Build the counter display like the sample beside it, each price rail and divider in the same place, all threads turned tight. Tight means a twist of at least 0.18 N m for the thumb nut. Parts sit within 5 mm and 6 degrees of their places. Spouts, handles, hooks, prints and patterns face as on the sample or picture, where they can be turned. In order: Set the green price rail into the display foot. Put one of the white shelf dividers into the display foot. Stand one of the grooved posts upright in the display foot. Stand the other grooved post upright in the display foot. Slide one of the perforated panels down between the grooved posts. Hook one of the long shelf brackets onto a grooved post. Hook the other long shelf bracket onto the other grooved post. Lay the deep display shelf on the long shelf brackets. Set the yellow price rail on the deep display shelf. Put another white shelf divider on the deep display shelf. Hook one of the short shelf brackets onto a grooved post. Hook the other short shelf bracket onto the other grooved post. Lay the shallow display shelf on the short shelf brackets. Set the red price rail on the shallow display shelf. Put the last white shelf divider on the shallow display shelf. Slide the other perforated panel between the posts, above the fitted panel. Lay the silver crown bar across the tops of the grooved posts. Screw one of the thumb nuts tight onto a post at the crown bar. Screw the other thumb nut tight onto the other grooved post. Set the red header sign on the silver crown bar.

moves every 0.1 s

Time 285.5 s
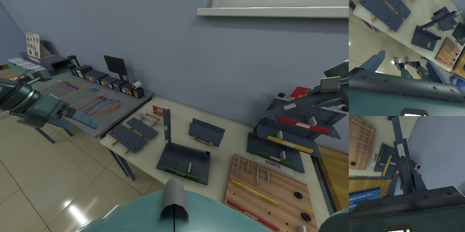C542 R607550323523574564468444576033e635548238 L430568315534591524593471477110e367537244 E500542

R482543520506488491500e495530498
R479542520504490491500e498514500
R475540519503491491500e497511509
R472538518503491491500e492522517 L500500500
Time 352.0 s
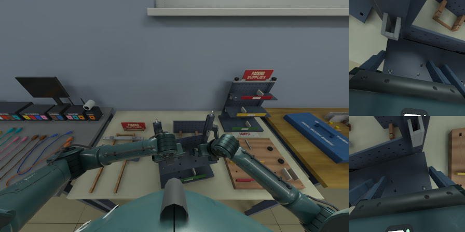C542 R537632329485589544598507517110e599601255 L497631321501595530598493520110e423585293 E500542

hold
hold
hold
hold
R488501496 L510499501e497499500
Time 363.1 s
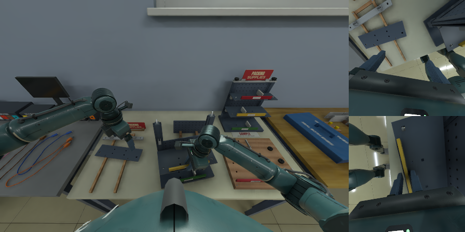C542 R517630310474597500481495598021e594595272 L448605327499600500578500438110e387558284 E500542

R503491500
R506482500500501500507
R510474501499503499500e503495504
R516471501498506499500e507492504
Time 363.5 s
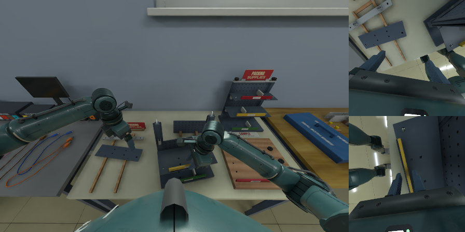C542 R520623310475597500483496599028e595594273 L448605327499600500578500438110e387558284 E500542

R529477500497513498500e523483501
R542486500495520497500e533480493
R550494501494523496500
R553501500494524496500
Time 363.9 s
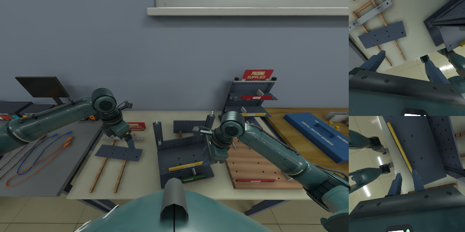C542 R536616310478598500510502599028e607586270 L448605327499600500578500438110e387558284 E500542

R554506500495523496500
R554508500496521497500
R554508501497519497500
R553508501497518497500
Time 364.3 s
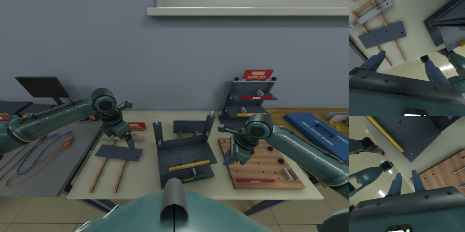C542 R560619310483598500541507591028e621579256 L448605327500600500578500438110e387558284 E500542

R553509501497517497500
R554508500498517497500
R554508500498516497500e516478474
R553508501498516497500
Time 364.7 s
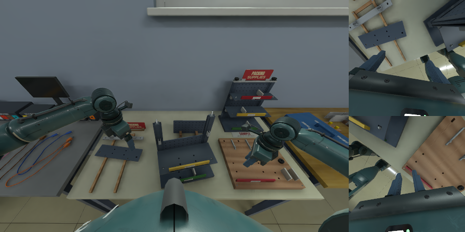C542 R584622310487599501564508577028e629568244 L448605327500600500578500438110e387558284 E500542

R553508501498516497500
R554508501498517497500
R554508500498518497500
R553508500499519497500
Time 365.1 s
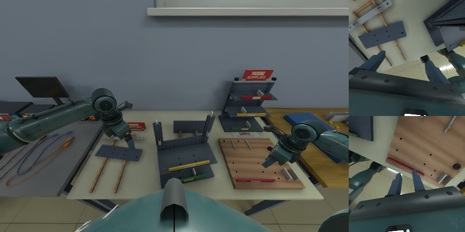C542 R608626309491600500582507557028e634558238 L448605327499600500578500438110e387558284 E500542

R553508501499520497500
R554509501499521497500
R553511501499523496500
R551514500499524496500
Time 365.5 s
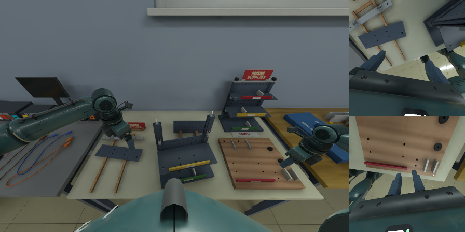C542 R632630309496600501596504528028e635553236 L448605327499600500578500438110e387558284 E500542

R544520501499522496500
R534524500499519496500
R520523500500513497500
R508518501501507498500
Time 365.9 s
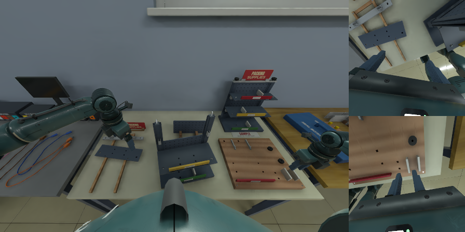C542 R647639308500600500600500501028e633561238 L448605327499600500578500438110e387558284 E500542

R502510501500503499500
hold
hold
hold
hold
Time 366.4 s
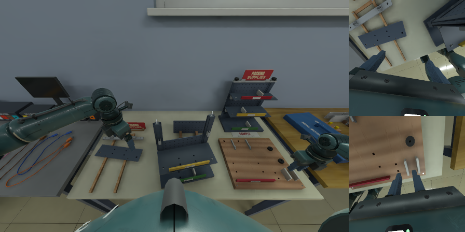C542 R647642308501600500600499498028e632563239 L448605327499600500578500438110e387558284 E500542

R499509499501499500500
R499519499
R500527500501500500500
R500528501
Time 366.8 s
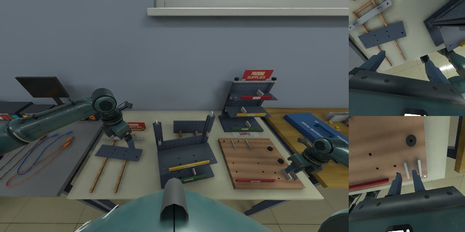C542 R647649308501600501600499498028e630567239 L448605327499600500578500438110e387558284 E500542

R500523500501500500500
R500515500
R500507500
hold
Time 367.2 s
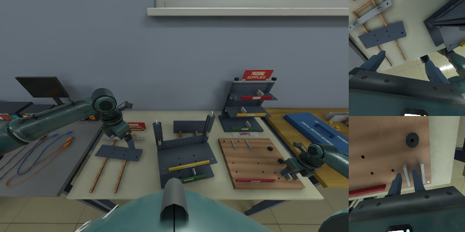C542 R647656308501600502600499499028e628572240 L448605327499600500578500438110e387558284 E500542

hold
R500500500500500500472
hold
hold
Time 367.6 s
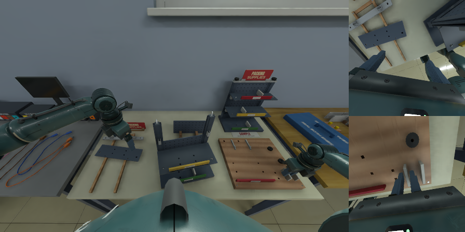C542 R647656308501600502600499499012e628572240 L448605327499600500578500438110e387558284 E500542

hold
hold
hold
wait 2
R500492500
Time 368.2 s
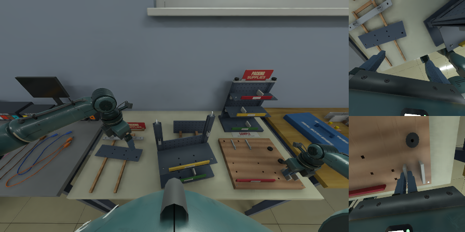C542 R647656308501600502600499499006e628572240 L448605327499600500578500438110e387558284 E500542

R499484500500499500500
R493482500500493501500
R485484500501487502500
R474482501501482502500
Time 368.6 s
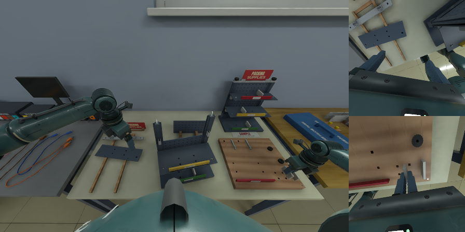C542 R644649308500600502600500508006e631567238 L448605327499600500578500438110e387558284 E500542

R466479502502478503500
R460478502503476504500
R458479501503475504500
R457480501503475503500
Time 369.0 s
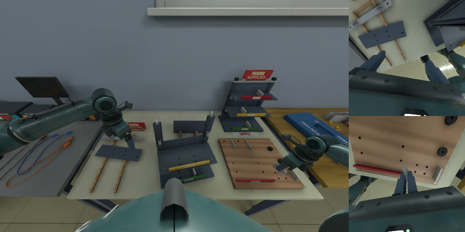C542 R627640310494600506591503542006e633559236 L448605327499600500578500438110e387558284 E500542

R457481500503475503500
R456481500504475503500
R456481500504476503500
R456481500504476502500
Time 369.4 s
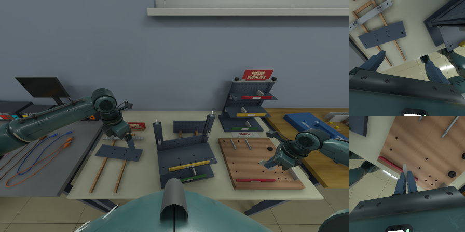C542 R608632310488599508569502573006e634557236 L448605327499600500578500438110e387558284 E500542

R456482499504475502500
R456484499505475502500
R457484498505476501500
R457485498505476500500
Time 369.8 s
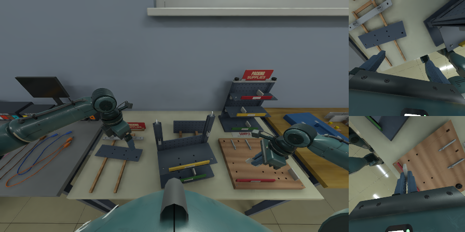C542 R589624310483598509537498593006e632561239 L448605327499600500578500438110e387558284 E500542

R457486498505476500500
R458487497505476499500
R459487497505475499500
R459488498505475498500
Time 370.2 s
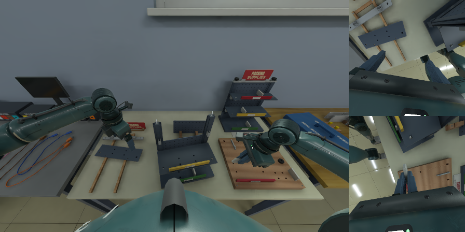C542 R570618310481598510500490599006e628571246 L448605327499600500578500438110e387558284 E500542

R460490498505476498500
R461492498504476498500
R462493498504476497500
R463494499504476497500
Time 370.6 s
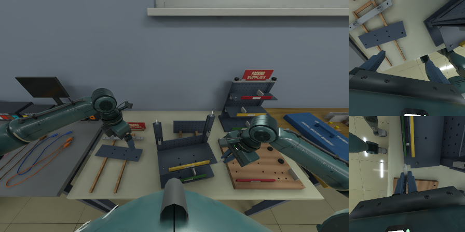C542 R552614309482598509464484592006e619579258 L448605327499600500578501438110e387558284 E500542

R465495500504476496500
R466496501504476496500
R467497502503476496500e475502531
R469499503503476496500e478495531
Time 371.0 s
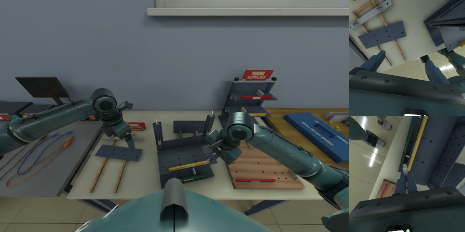C542 R537612310484598508432483571006e608583272 L448605327499600500578501438110e387558284 E500542

R470500504503475495500e479490532
R471501504502475495500e478488531
R472502505502476495500e476491527
R474504506501476495500
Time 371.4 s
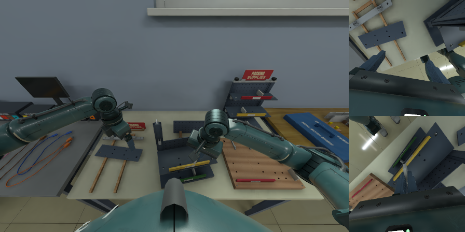C542 R524613312490599507409488541006e599579285 L448606327499600500578501438110e387558284 E500542

R475505506501476495500
R476507506501476495500
R477509506500476495500
R481511506500478496500
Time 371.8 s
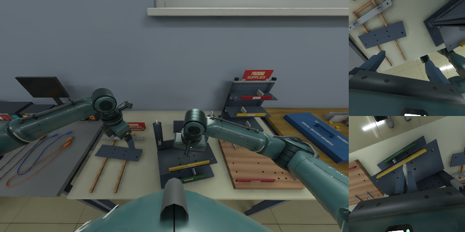C542 R514616315496600505400496505006e587577294 L448605327499600500578501438110e387558284 E500542

R485513505500481497500
R490512504500486498500
R495511502500490499500
R498507501
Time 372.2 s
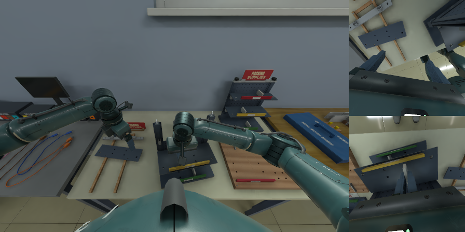C542 R509621317499600504402499482006e582577296 L448605327499600500578500438110e387558284 E500542

R500502500500499500500
hold
hold
R500500500
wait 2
R499506501
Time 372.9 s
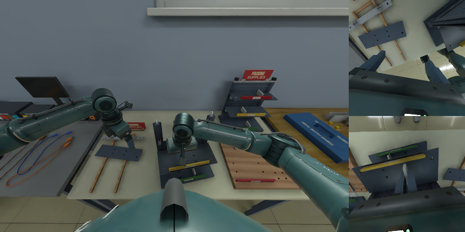C542 R509622317499600504402499481006e582577296 L448605327499600500578500438110e387558284 E500542

R499511502500500499500
R500513501
R500512500
R500512500
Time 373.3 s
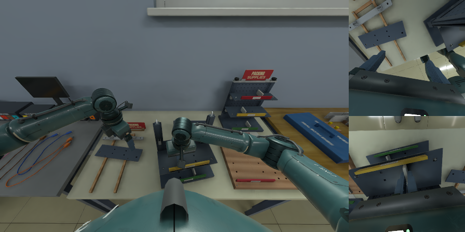C542 R509627317499600504402500481006e582579295 L448605327499600500578500438110e387558284 E500542

R500513501499500500500
R500516501497500500500
R500518501496500499500
R500519501
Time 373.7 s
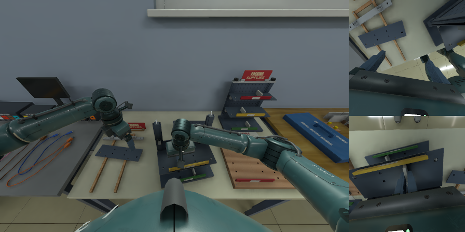C542 R508629318499600504402500481006e581580296 L448605327499600501578501438110e387558285 E500542

R501518501
R501514501
R501509501497500499500
R501504500499500500500
